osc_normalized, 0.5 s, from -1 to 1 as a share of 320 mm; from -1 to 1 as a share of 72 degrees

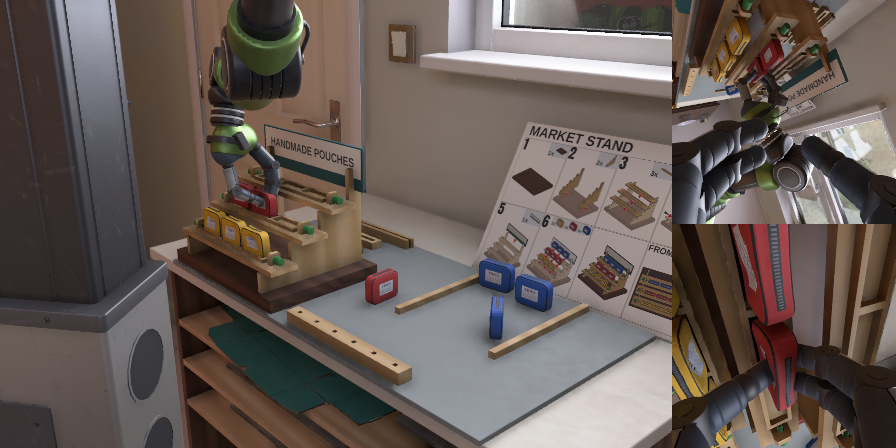R 607 12 1019, 17 -40 -90, 73 -56 39, 8, tips 0 -14 145, 12 11 146, -12 12 146. L 628 305 1174, 11 -92 -38, 91 -6 41, 25, tips 0 22 146, 12 -20 147, -12 -20 147. Base. Camera -649 -429 1419, 92 22 -33, 23 -97 -3

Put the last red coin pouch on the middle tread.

[0.000, 0.000, 0.000, 0.000, 0.000, 0.000, 0.66, 0.000, -0.025, 0.005, 0.000, 0.026, 0.004, 0.000, 0.023, 0.004, 0.000, 0.000, 0.000, 0.000, 0.000, 0.000, 0.61, 0.000, 0.000, 0.000, 0.000, 0.000, 0.000, 0.000, 0.000, 0.000, 0.000, 0.000, 0.000]
